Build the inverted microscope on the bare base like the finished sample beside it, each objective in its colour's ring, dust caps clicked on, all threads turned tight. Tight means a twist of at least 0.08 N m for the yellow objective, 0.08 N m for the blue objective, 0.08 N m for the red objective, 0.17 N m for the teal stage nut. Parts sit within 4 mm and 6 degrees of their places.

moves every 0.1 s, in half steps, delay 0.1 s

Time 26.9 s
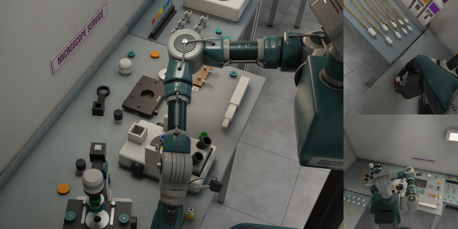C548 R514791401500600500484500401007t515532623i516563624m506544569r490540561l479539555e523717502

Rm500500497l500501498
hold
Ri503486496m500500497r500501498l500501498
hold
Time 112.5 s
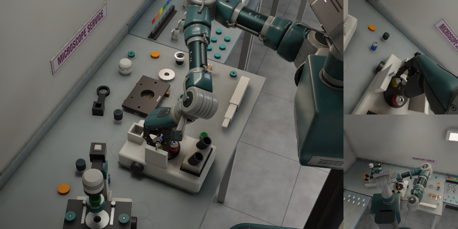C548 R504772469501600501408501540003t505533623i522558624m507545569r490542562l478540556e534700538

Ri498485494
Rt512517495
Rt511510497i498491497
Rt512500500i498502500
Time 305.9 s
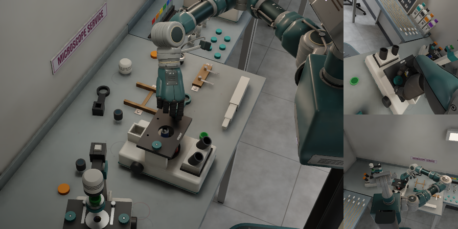C548 R515760488500600499510499400014t509526624i523566625m507545569r490542562l479540556e567711569

Rt503512499i499489498
Rt510516497i492484495
Rt512517496i491483493
Rt514512498i492487495
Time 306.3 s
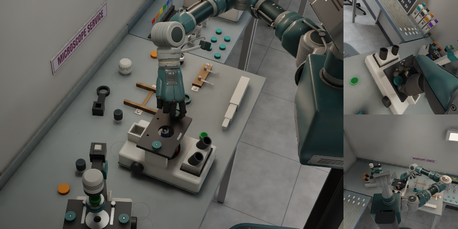C548 R515760488500600499510499400002t504535624i529558625m507545569r490542562l479540556e567711569

Rt515512497
Ri493486494
Rt513515494i494485493
Rt512518494
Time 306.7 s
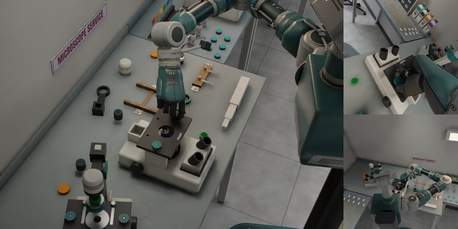C548 R515760488500600499510499400006t509531625i525560625m507545569r490542562l479540556e567711569

Rt511519493i496483493
Rt509520493i496482493
hold
hold
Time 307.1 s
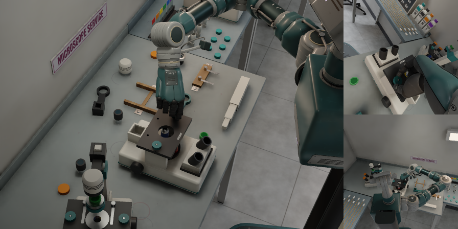C548 R515760488500600499510499400009t517530625i519562626m507545569r490542562l479540556e567711569

Rt499499499i500502500
Rt499495499i500505499
Rt497496499
Rt493498500i505502500
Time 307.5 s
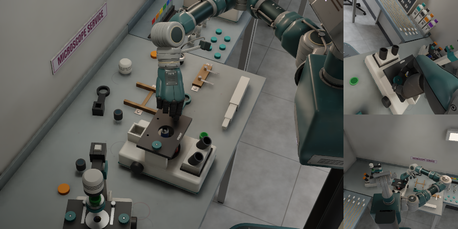C548 R515760488500600499510499400012t519528624i515565625m507545569r490542562l479540556e567711569

Rt487501500i511499500
Rt485505500i514495500
Rt489507500i510493500
Rt499510500i502490499
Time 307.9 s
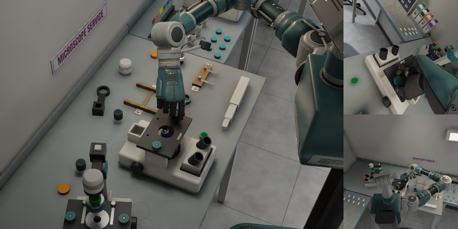C548 R515760488500600499510499400012t506528624i526565625m507545569r490542562l479540556e567711569

Rt508514498i494486496
Rt512517497i491483494
Rt514511498i493487495
Rt514511498
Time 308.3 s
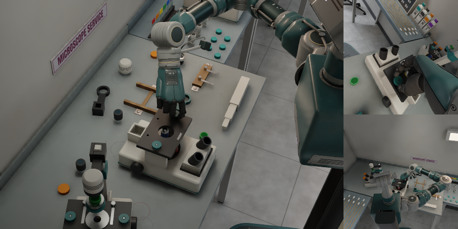C548 R515760488500600499510499400001t504535624i528558624m507545569r490542562l479540556e567711569

Rt514512497
Rt514514496i494486494
Rt514515494i493486493
Rt514516494i493485493
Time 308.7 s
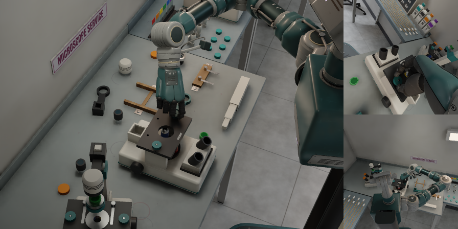C548 R515760488500600499510499400004t507533625i526559625m507545569r490542562l479540556e567711569

Rt513518493
Ri497482493
hold
Rt503500500i497501500
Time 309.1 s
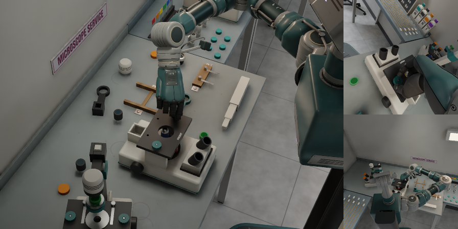C548 R515760488500600499510499400008t515530625i518562625m507545569r490542562l479540556e567711569

Rt502497500i499504500
Rt501496500i499504500
Rt497497499i503502499
Rt490499500i509500500
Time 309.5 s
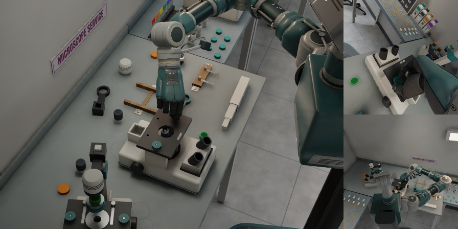C548 R515760488500600499510499400013t518527625i515566625m507545569r490542562l479540556e567711569

Rt485504500i513496500
Rt486506500i512494500
R503500497t494509499i505492499
Rt505513498i497488497
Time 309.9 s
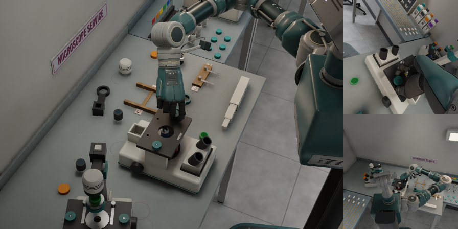C548 R515760488500600499510499400010t503529625i529563625m507545569r490542562l479540556e567711569

Rt512516497i492484495
Rt515512498
hold
Rt514512497i493487494
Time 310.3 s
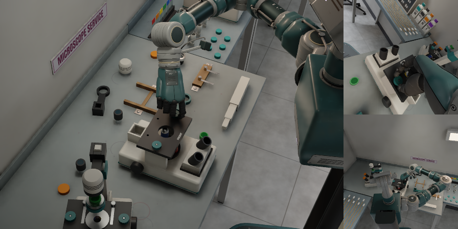C548 R515760488500600499510499400002t504534624i528558625m507545569r490542562l479540556e567711569

Rt514513496i493486494
Rt514515495
Rt514517494i495484493
hold
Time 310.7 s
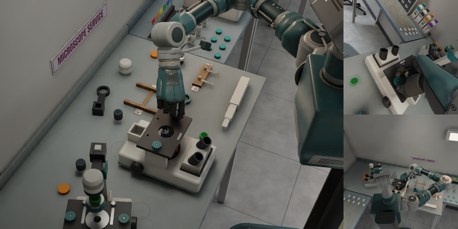C548 R515760488500600499510499400006t508531625i524560625m507545569r490542562l479540556e567711569

Rt513519493i496483493
hold
Rt505501499i497500499
Rt503498500i499502500
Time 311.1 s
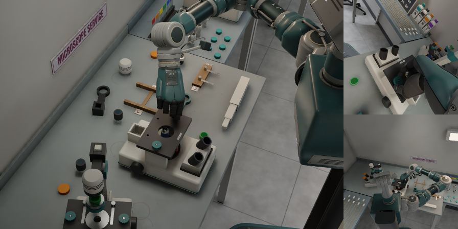C548 R515760488500600499510499400009t516529625i516563625m507545569r490542562l479540556e567711569

Rt502496500i499504500
Rt499497500i501502500
Rt493499500i507501500
Rt486503500i512497500
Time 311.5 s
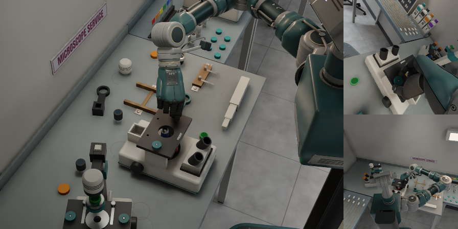C548 R516760488500600499510499400015t518526625i515567625m507545569r490542562l479540556e567711569

Rt485506500i513494500
Rt491507499i508493499
Rt501511499i500490498
Rt510515498i494486496
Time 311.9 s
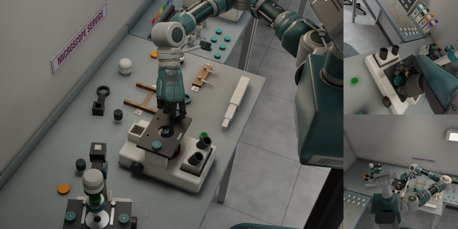C548 R515760488500600499510499400007t502531624i530561625m507545569r490542562l479540556e567711569

Rt513517496i492483494
Rt514512498i493487495
Rt514512497
Rt514513496i493487494
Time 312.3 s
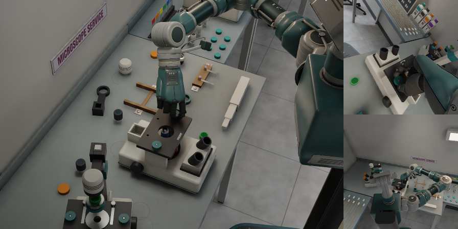C548 R516760488500600499510499400002t505534625i528558625m507545569r490542562l479540556e568711569

Rt514515495
Rt513517494i494485493
Ri495484493
R501500499t510520493i495483493
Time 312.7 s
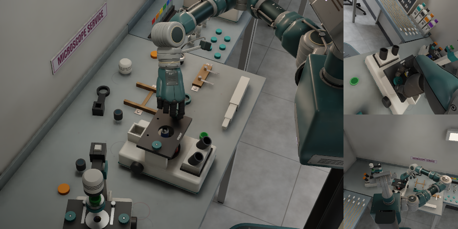C548 R515760488500600499510499400008t512530625i523561625m507545569r490542562l479540556e567711569

hold
hold
Rt500499499i499501500
Rt500496499i500504500
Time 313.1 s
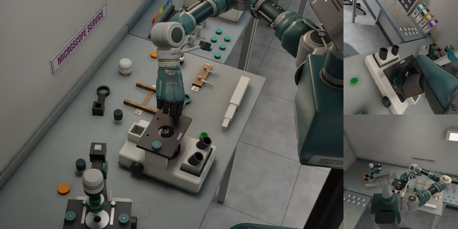C548 R515760488500600499510499400009t519530625i515562625m507545569r490542562l479540556e567711569

Rt499496500i499504500
Rt495498500i504502500
Rt488501500i510499500
Rt485505500i514496500
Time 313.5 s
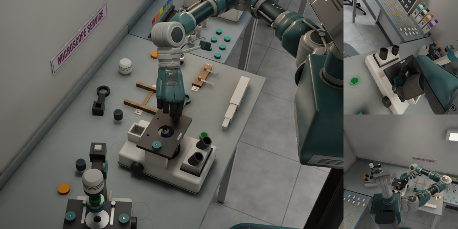C548 R515760488500600499510499400015t517526624i516567625m507545569r490542562l479540556e567711569

Rt487506500i512494500
Rt497509500i504492499
Rt507513498i496487496
Rt512517497i491483494
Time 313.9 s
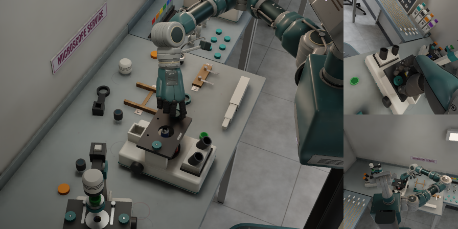C548 R515760488500600499510499400005t502532625i531560625m507545569r490542562l479540556e567711569

Rt515511498i493487495
Rt514511498i493487495
Rt515512497
Rt514513496i493486494
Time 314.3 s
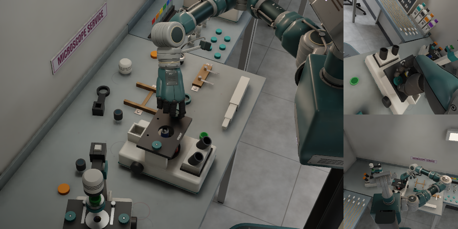C548 R515760488500600499510499400002t505534625i527558625m507545569r490542562l479540556e567711569

Rt514515494i494486493
Rt514516494i494485493
Rt514518493
hold
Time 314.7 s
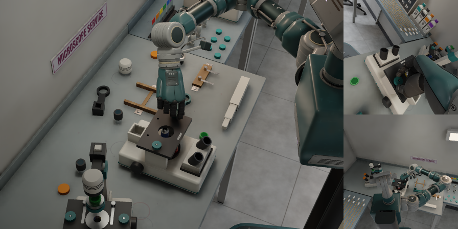C548 R516760488500600499510499401006t508532624i521561625m507545569r490542562l479540556e567711569

hold
Rt509499500i497501500
Rt509497500i497504500
Rt508496500i497505500
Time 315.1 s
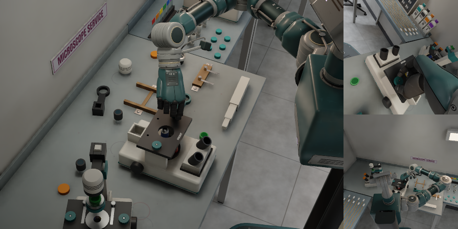C548 R516760488500600499510498401009t511530624i518562625m507545569r490542562l479540556e567711569

Rt501497500i501503500
Rt492499500i507500500
Rt486503500i513497500
Rt486507500i513494500
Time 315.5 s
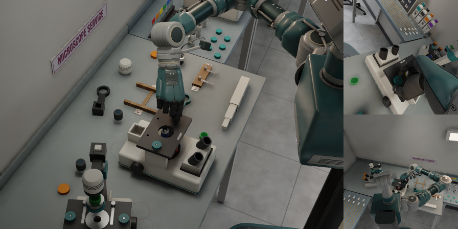C548 R515760488500600499510499400015t515525624i518567625m507545569r490542562l479540556e567711569

Rt492508500i507493499
Rt502512499i498489497
Rt510516497i492484495
Rt513517496i492483494
